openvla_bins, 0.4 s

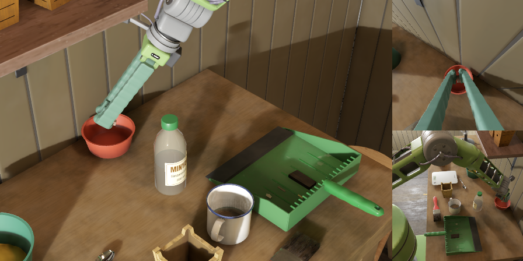R -189 -36 1384, -56 64 54, 3 -63 78, 9. Camera 933, 1 -78 -63

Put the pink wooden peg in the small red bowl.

127 132 131 128 128 128 0
